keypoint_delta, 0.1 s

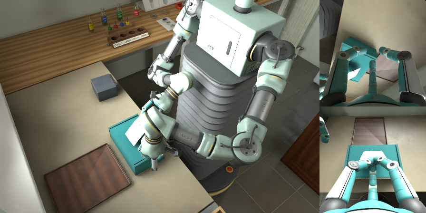R -45 815 630, -68 57 -46, -24 42 88, 0, tips 0 -5 147, 6 4 147, -8 5 146. L -3 820 449, 0 100 -1, 7 0 -100, 35, tips 0 26 147, 22 -13 147, -22 -13 146. Base. Camera 989, 2 75 66, 100 -2 0

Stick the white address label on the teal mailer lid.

R495532494510516505510519514t500508496i491494495m507495495 L500500500500500495500500504t500500500i500500500m500500500 B500500500
